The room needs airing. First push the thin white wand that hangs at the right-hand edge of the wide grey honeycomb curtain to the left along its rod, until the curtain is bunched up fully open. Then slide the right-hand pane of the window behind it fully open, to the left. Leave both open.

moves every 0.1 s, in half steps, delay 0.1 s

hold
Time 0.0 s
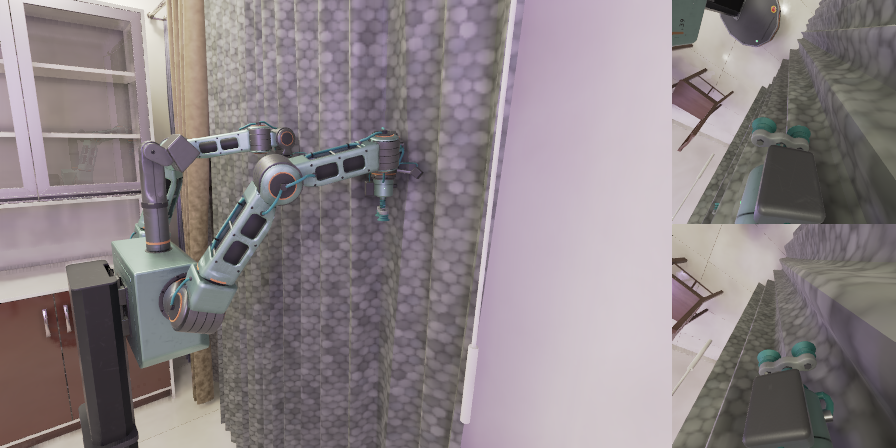C513 R533549501503600503495497600040e471522459 L457548568502600500547499588040e377514552

hold
hold
hold
hold
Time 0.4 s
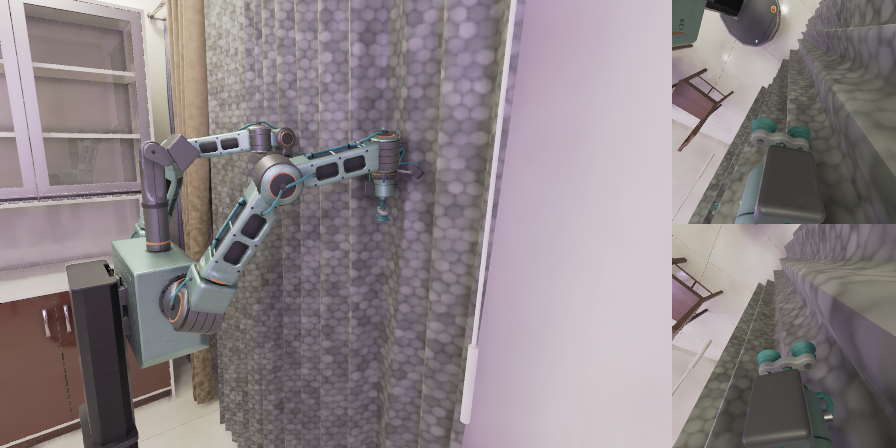C513 R533549501503600503495497600040e471522459 L457548568502600500547499588040e377514552

hold
hold
hold
R493508495502506499500
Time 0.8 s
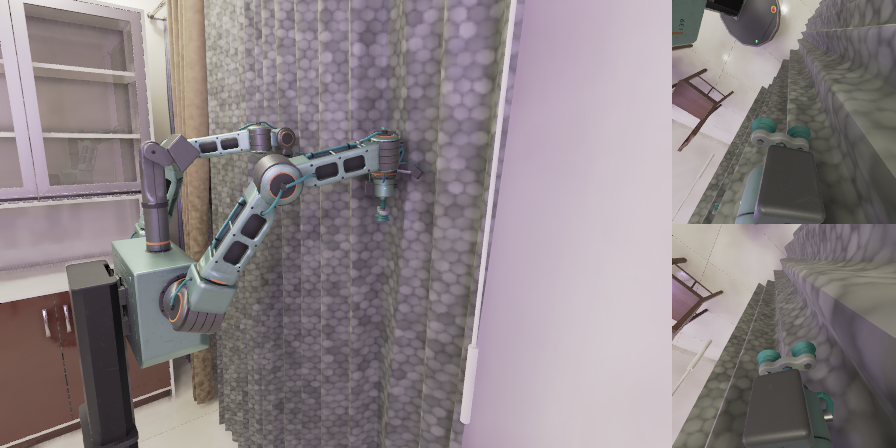C513 R533549501503600503495497600040e471522459 L457548568502600500547499588040e377514552

R485518488502514499500
R475532479504522500500
R465542473506530499500e423468547
R460548467509536500500e407468569
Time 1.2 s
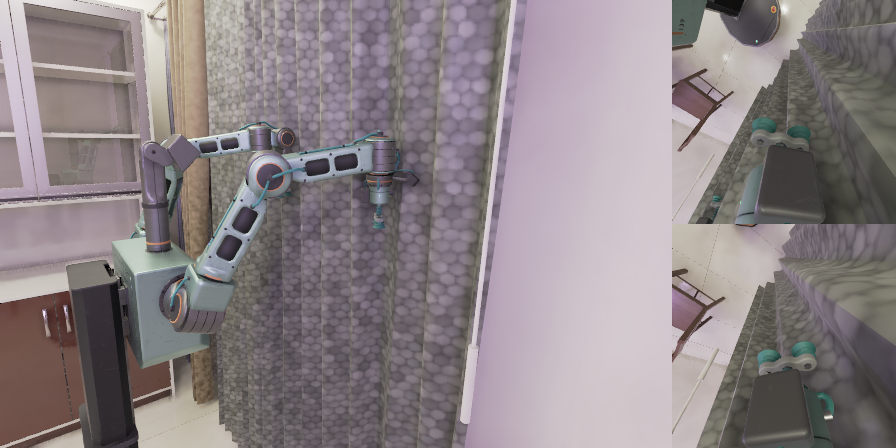C513 R531554499504600505504495600040e466519461 L458548568501600500547499588040e377514552

R458548463511538499500e413480571
R458550463511538499500
R460552462509538500500
R462552461510538502500
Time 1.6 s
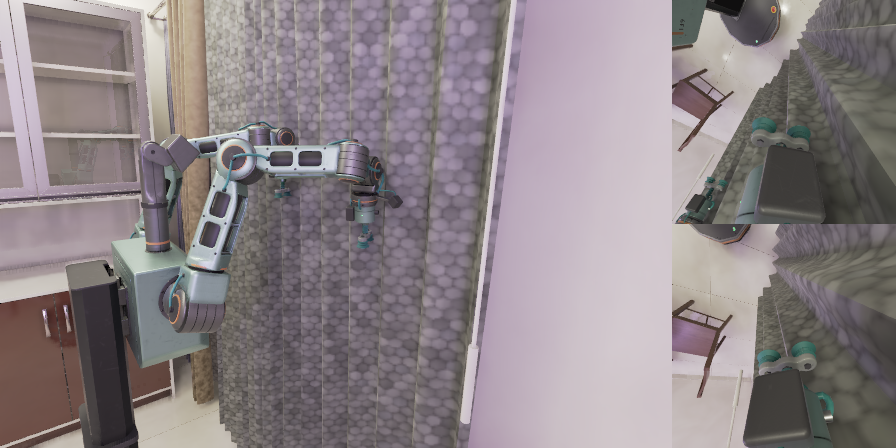C513 R521566490507599512534486593040e447514476 L457548568502600500547499588040e377514552

R463554463510538502500e460506544
R463554463508538503500
R463552463508538503500
R471550457510538502500
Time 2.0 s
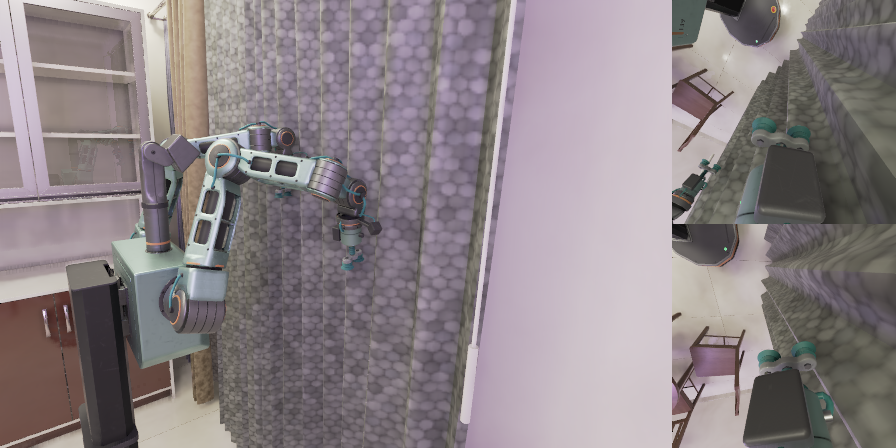C513 R513578482509598517559481578040e438515485 L457548568501600500547499588040e377514552

R481548447512538501500
R500544435512538498500
R516540426511536494500
R529536417511536494500e547500478
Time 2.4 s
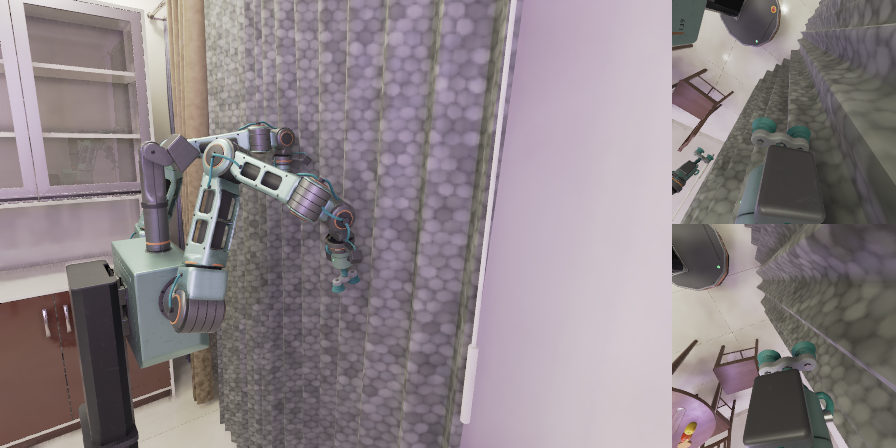C513 R510586472515596522576475560040e437515485 L457548568502600500547499588040e377514552

R539532414511536492500e568506478
R542528417513536491500e572508474
R541526422513536491500e560508464
R536522431512536493500e555510467
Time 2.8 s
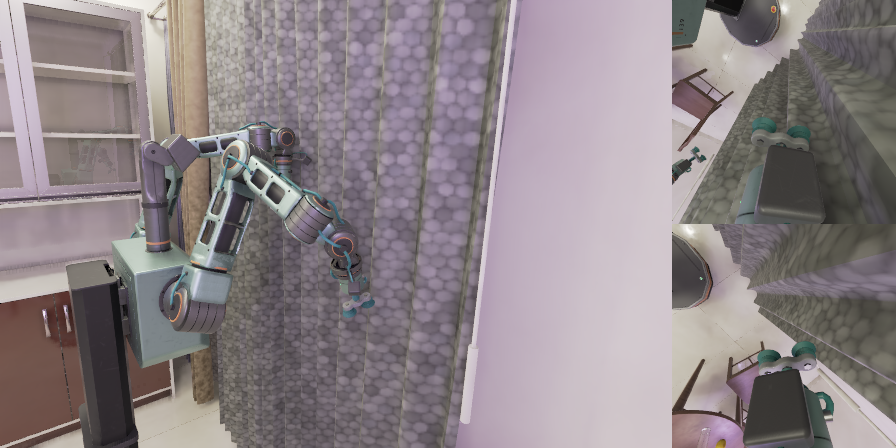C513 R519594453528592527588465532040e449516480 L457548568502600500547499588040e377513552

R531516443513536495500e546510471
R524512456513538495500e531506473
R520510465514538497500e517502473
R517508468514536497500
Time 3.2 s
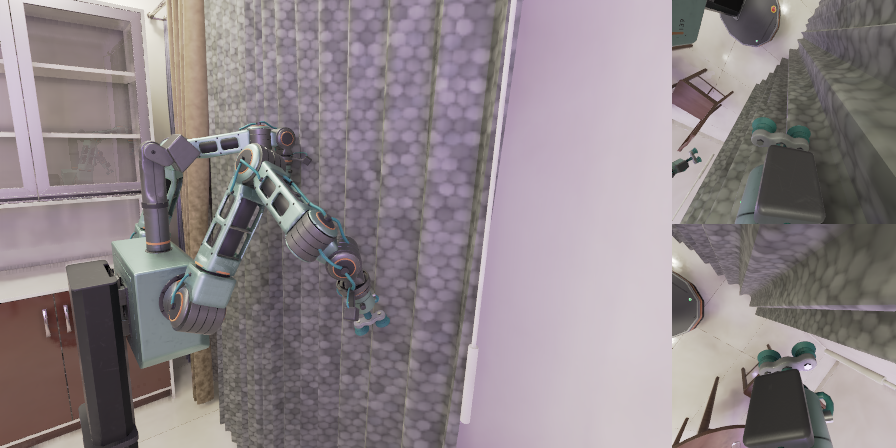C513 R525598441538589527592460503040e459517472 L458548568502600500547499588040e377514552

R515508469516536496500
R516508471517536498500e515502476
R516508471518536500500e529512487
R518508470520534499500e528512485
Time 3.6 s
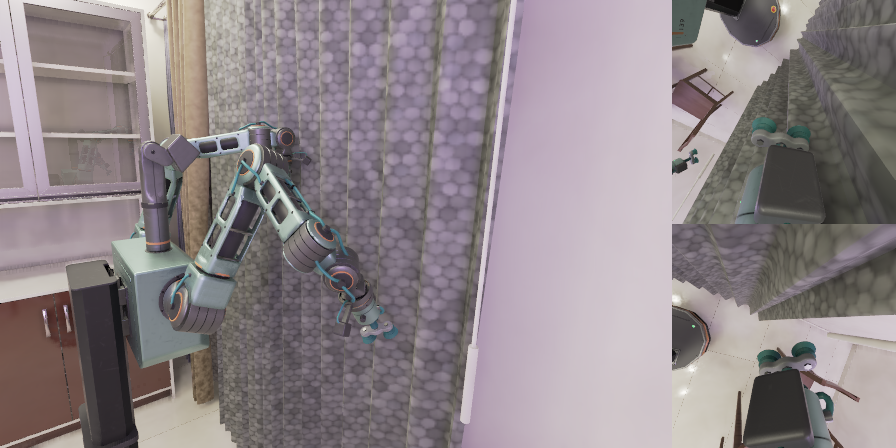C513 R529599435545585527589460477040e461517466 L457548568502600500547499588040e377514552

R519508472519534497500
R517508473519534497500
R516508471521534498500
R515508469521532498500e524510476
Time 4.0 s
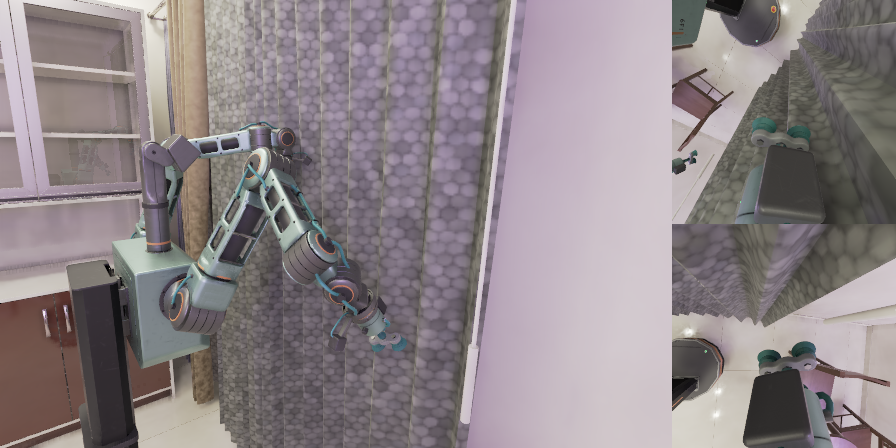C513 R533601428554580526578465447040e466519462 L458548568502600500547499588040e377514552

R516508471521532498500e529514482
R517508473521530498500e519510476
R517506476521526498500e509506470
R510504481515520499500e505502475
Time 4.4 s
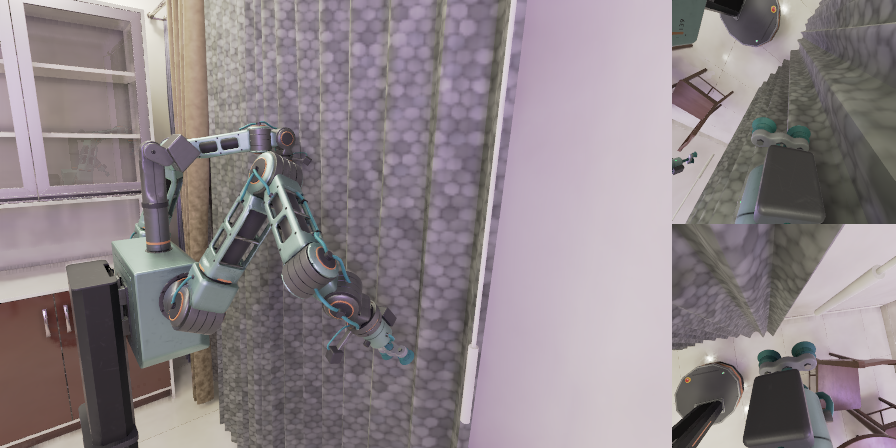C513 R537603422560575526563475426040e470521456 L458549568502600500547499588040e377514552

R504504486511514499500e501500484
hold
R500500500
hold
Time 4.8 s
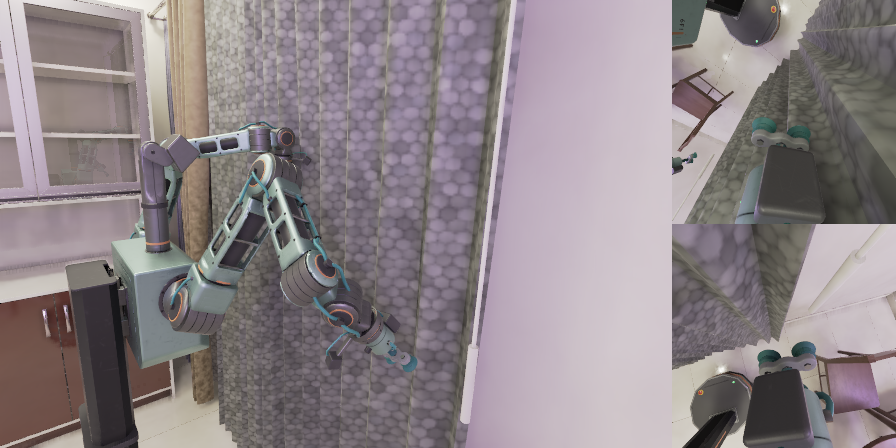C513 R538604420563573526556480420040e471522452 L457548568502600500547499588040e377514552

hold
hold
hold
hold
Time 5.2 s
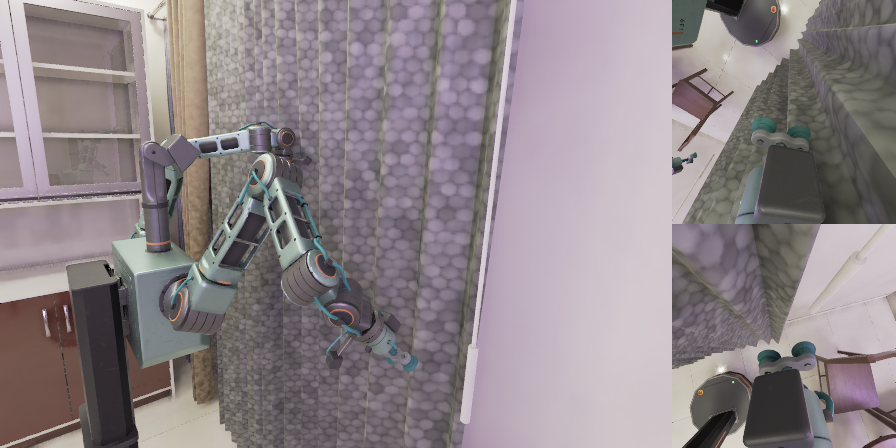C513 R538604420563573526556480420040e471522452 L457548568502600500547499588040e377514552

hold
hold
hold
hold
